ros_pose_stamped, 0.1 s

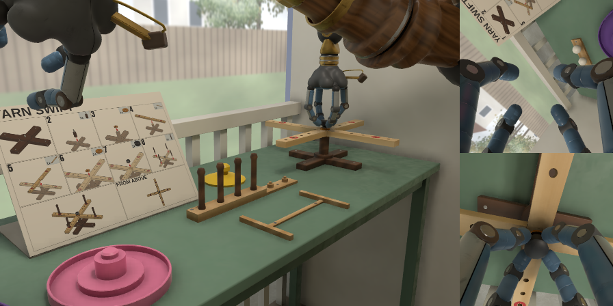R 555 -578 141, 0 1 -100, 63 78 0, 28, tips 0 -24 178, 24 0 179, 0 24 178, -24 0 179. L 504 419 357, 81 0 -58, -57 -14 -81, 70, tips 0 45 179, 45 0 179, 0 -45 179, -45 0 179. Base. Camera -20 666 382, 60 -76 -25, -79 -62 0
right_pose: {position: {x: 0.5554, y: -0.5779, z: 0.1412}, orientation: {x: -0.333, y: -0.943, z: -0.002, w: 0.001}}
right_gripper: {position: 0.0284}
right_thumb: {thumb_x: 0.0000, thumb_y: -0.0238, thumb_z: 0.1784}
right_index: {index_x: 0.0237, index_y: 0.0000, index_z: 0.1792}
right_middle: {middle_x: 0.0002, middle_y: 0.0242, middle_z: 0.1782}
right_ring: {ring_x: -0.0240, ring_y: 0.0003, ring_z: 0.1788}
left_pose: {position: {x: 0.5036, y: 0.4193, z: 0.3570}, orientation: {x: -0.672, y: 0.582, z: -0.346, w: 0.300}}
left_gripper: {position: 0.0695}
left_thumb: {thumb_x: 0.0000, thumb_y: 0.0446, thumb_z: 0.1789}
left_index: {index_x: 0.0447, index_y: 0.0000, index_z: 0.1791}
left_middle: {middle_x: 0.0000, middle_y: -0.0445, middle_z: 0.1788}
left_ring: {ring_x: -0.0446, ring_y: 0.0000, ring_z: 0.1789}
base: {forward: 0.0000, left: 0.0000, turn_left: 0.000}

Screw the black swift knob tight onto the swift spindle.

right_pose: {position: {x: 0.5555, y: -0.5777, z: 0.1419}, orientation: {x: -0.533, y: -0.846, z: -0.003, w: 0.001}}
right_gripper: {position: 0.0136}
right_thumb: {thumb_x: 0.0000, thumb_y: -0.0137, thumb_z: 0.1732}
right_index: {index_x: 0.0044, index_y: 0.0008, index_z: 0.1692}
right_middle: {middle_x: 0.0000, middle_y: 0.0078, middle_z: 0.1698}
right_ring: {ring_x: -0.0051, ring_y: 0.0003, ring_z: 0.1688}
left_pose: {position: {x: 0.5038, y: 0.4193, z: 0.3568}, orientation: {x: -0.672, y: 0.582, z: -0.346, w: 0.300}}
left_gripper: {position: 0.0698}
left_thumb: {thumb_x: 0.0000, thumb_y: 0.0451, thumb_z: 0.1795}
left_index: {index_x: 0.0445, index_y: 0.0000, index_z: 0.1792}
left_middle: {middle_x: 0.0000, middle_y: -0.0449, middle_z: 0.1793}
left_ring: {ring_x: -0.0449, ring_y: 0.0000, ring_z: 0.1793}
base: {forward: 0.0000, left: 0.0001, turn_left: 0.000}
